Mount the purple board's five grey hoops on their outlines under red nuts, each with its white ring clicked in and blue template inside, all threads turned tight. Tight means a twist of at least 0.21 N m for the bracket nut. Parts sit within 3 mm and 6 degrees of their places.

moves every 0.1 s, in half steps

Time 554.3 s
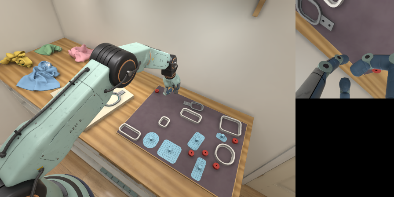C547 R552657413533592523408525529009t500500647i517510608m484510608e483565336

R593500480483432468500
R595502479482434466500
R595510479479434466500
R590520480479438466500
R575536483483448471500
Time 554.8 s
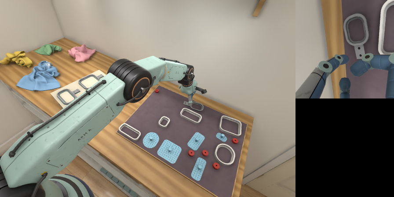C547 R578660407543585530421552466009t500500647i517510608m484510608e493574331

R554550487487462477500
R530548494493480486500
R512536499498492494500
R502520499499498498500
hold
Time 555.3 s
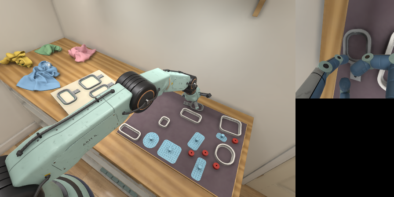C547 R584669406546583531431556453010t500500647i517510608m484510608e498584330

hold
hold
hold
R499512496
R499524491
R497534492
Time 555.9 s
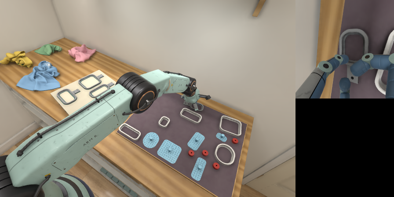C547 R583672405546583531431556453009t500500647i517510608m484510608e498585330

R496538498
R486528505
R474516508
R465506509
R459502511
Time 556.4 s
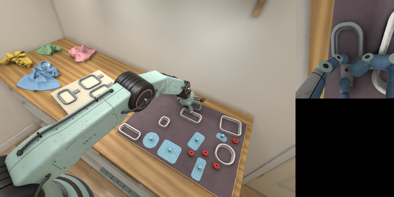C547 R577678406546583531431556453009t500500647i517510608m484510608e496586332

R460498513
R460500513
R460500513t500500499
R461500510
R459500511
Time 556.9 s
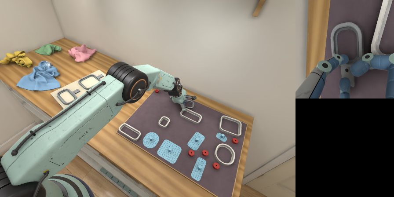C547 R566678410546583531431556453009t500500646i517510608m484510608e491579335

R460500513
R460500513
R462500511
R467500508
R476500507
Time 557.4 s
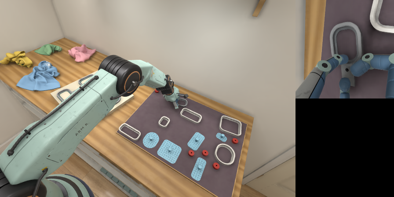C547 R556678413546583531431556453010t500500646i517510608m484510608e486575338

R488500503
hold
hold
R502488499
R504474499
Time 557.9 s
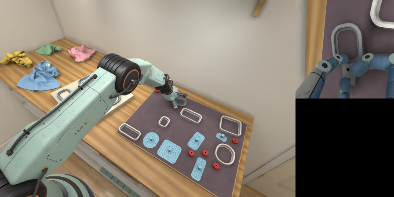C547 R556676413546583531431556453009t500500646i517510608m484510608e485574338

R504454499
R503438498
R502428499
R500432500
R501448502
